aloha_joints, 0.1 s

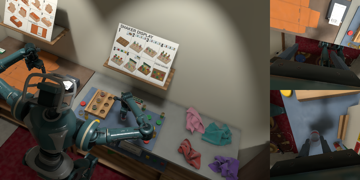R joints 101 63 -107 113 -88 81 -49, 415 -284 118, 0 0 -100, 99 15 0, 34. L joints 112 79 -81 117 -71 115 -137, 332 361 302, 0 0 -100, 0 -100 0, 110. Torso joints 331. Base. Camera -507 -572 1566, 62 16 -77, 39 -91 12
[1.954, 1.383, -1.413, 2.047, -1.239, 2.004, -2.397, 1.00, 1.764, 1.096, -1.871, 1.973, -1.540, 1.418, -0.861, 0.31, 0.331, 0.000, 0.000, 0.000]

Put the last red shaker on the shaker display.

[1.954, 1.383, -1.413, 2.047, -1.239, 2.004, -2.397, 1.00, 1.755, 0.975, -1.835, 2.000, -1.520, 1.425, -0.716, 0.24, 0.331, 0.000, 0.000, 0.000]
